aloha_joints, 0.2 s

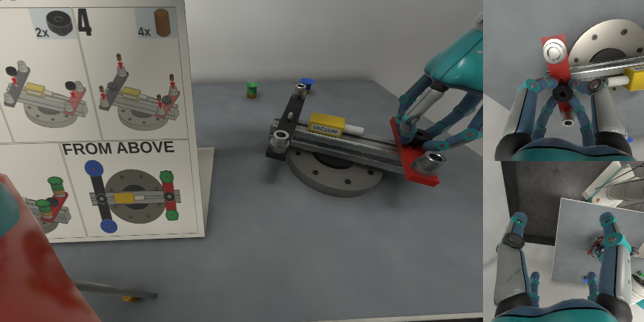R joints 95 66 -67 85 -75 105 132, 491 -310 360, 0 0 -100, 0 100 0, 126, tips 0 -73 123, 72 0 123, 0 72 123, -72 0 123. L joints 90 8 -86 62 -87 77 -152, 466 -55 97, 0 0 -100, -73 68 0, 26, tips 0 19 123, 20 0 123, 0 -21 122, -20 0 123. Torso joints 512. Base. Head 34 46. Camera 143 45 257, 58 39 -72, 56 -83 0
[1.572, 0.140, -1.506, 1.085, -1.513, 1.339, -2.653, 0.21, 0.000, 0.019, 0.123, 0.020, 0.000, 0.123, 0.000, -0.021, 0.122, -0.020, 0.000, 0.123, 1.656, 1.150, -1.174, 1.483, -1.310, 1.836, 2.308, 1.00, 0.000, -0.073, 0.123, 0.072, 0.000, 0.123, 0.000, 0.072, 0.123, -0.072, 0.000, 0.123, 0.512, 0.000, 0.000, 0.000, 0.594, 0.796]

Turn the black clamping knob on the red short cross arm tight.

[1.572, 0.141, -1.506, 1.085, -1.514, 1.338, -2.661, 0.24, 0.000, 0.021, 0.123, 0.023, 0.000, 0.123, 0.000, -0.024, 0.122, -0.022, 0.000, 0.123, 1.656, 1.150, -1.174, 1.483, -1.310, 1.836, 2.307, 1.00, 0.000, -0.073, 0.123, 0.072, 0.000, 0.123, 0.000, 0.072, 0.123, -0.072, 0.000, 0.123, 0.512, 0.000, 0.000, 0.000, 0.593, 0.796]
